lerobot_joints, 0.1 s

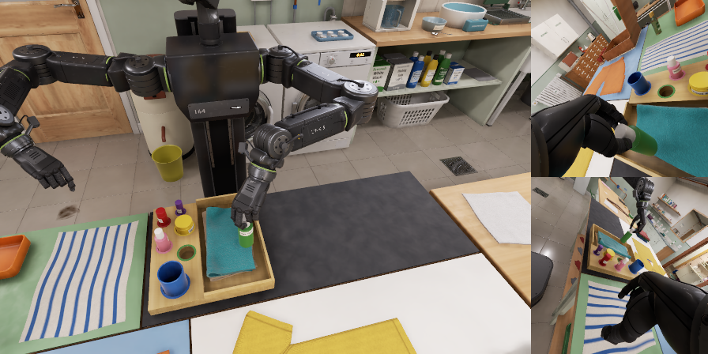R joints 76 111 -77 113 126 -67 -60, 332 -439 172, 0 0 -100, 57 82 0, 33, tips 13 8 104, 13 70 105, 6 37 62, -8 34 55, -18 33 50. L joints 90 32 -89 102 73 -57 29, 536 6 159, 1 0 -100, -70 71 -1, 16, tips 12 -24 105, 20 -53 106, 5 -52 106, -8 -35 47, -18 -35 43. Torso joints 670. Base. Camera 974 -54 715, -71 18 -69, 23 97 2
{"right_j1.pos": 75.9, "right_j2.pos": 110.7, "right_j3.pos": -76.7, "right_j4.pos": 112.6, "right_j5.pos": 125.9, "right_j6.pos": -66.9, "right_j7.pos": -59.8, "right_grip.pos": 41, "right_thumb_x.pos": 12.7, "right_thumb_y.pos": 8.1, "right_thumb_z.pos": 104.4, "right_index_x.pos": 12.7, "right_index_y.pos": 70.4, "right_index_z.pos": 105.2, "right_middle_x.pos": 5.6, "right_middle_y.pos": 36.7, "right_middle_z.pos": 62.4, "right_ring_x.pos": -8.5, "right_ring_y.pos": 34.1, "right_ring_z.pos": 55.3, "right_little_x.pos": -18.2, "right_little_y.pos": 32.8, "right_little_z.pos": 50.2, "left_j1.pos": 90.2, "left_j2.pos": 32.2, "left_j3.pos": -89.2, "left_j4.pos": 102.0, "left_j5.pos": 72.9, "left_j6.pos": -57.2, "left_j7.pos": 29.5, "left_grip.pos": 20, "left_thumb_x.pos": 11.8, "left_thumb_y.pos": -23.7, "left_thumb_z.pos": 104.9, "left_index_x.pos": 20.0, "left_index_y.pos": -52.7, "left_index_z.pos": 105.5, "left_middle_x.pos": 4.5, "left_middle_y.pos": -51.9, "left_middle_z.pos": 105.7, "left_ring_x.pos": -8.3, "left_ring_y.pos": -35.4, "left_ring_z.pos": 47.2, "left_little_x.pos": -18.5, "left_little_y.pos": -35.3, "left_little_z.pos": 42.7, "t1.pos": 670.0, "forward.pos": 0.0, "left.pos": 0.0, "turn_left.pos": 0.0}

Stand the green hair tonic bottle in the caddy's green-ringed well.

{"right_j1.pos": 75.9, "right_j2.pos": 110.7, "right_j3.pos": -76.8, "right_j4.pos": 112.6, "right_j5.pos": 125.9, "right_j6.pos": -66.8, "right_j7.pos": -59.9, "right_grip.pos": 41, "right_thumb_x.pos": 12.8, "right_thumb_y.pos": 7.5, "right_thumb_z.pos": 104.5, "right_index_x.pos": 12.7, "right_index_y.pos": 70.7, "right_index_z.pos": 105.3, "right_middle_x.pos": 5.6, "right_middle_y.pos": 36.7, "right_middle_z.pos": 62.5, "right_ring_x.pos": -8.5, "right_ring_y.pos": 34.1, "right_ring_z.pos": 55.4, "right_little_x.pos": -17.9, "right_little_y.pos": 32.8, "right_little_z.pos": 50.3, "left_j1.pos": 90.0, "left_j2.pos": 21.7, "left_j3.pos": -88.6, "left_j4.pos": 95.6, "left_j5.pos": 74.9, "left_j6.pos": -56.9, "left_j7.pos": 25.4, "left_grip.pos": 1, "left_thumb_x.pos": 14.3, "left_thumb_y.pos": -40.0, "left_thumb_z.pos": 100.2, "left_index_x.pos": 18.7, "left_index_y.pos": -43.9, "left_index_z.pos": 102.8, "left_middle_x.pos": 4.9, "left_middle_y.pos": -44.8, "left_middle_z.pos": 102.6, "left_ring_x.pos": -8.3, "left_ring_y.pos": -35.5, "left_ring_z.pos": 47.0, "left_little_x.pos": -18.2, "left_little_y.pos": -35.3, "left_little_z.pos": 42.6, "t1.pos": 670.6, "forward.pos": 0.0, "left.pos": 0.0, "turn_left.pos": 0.0}
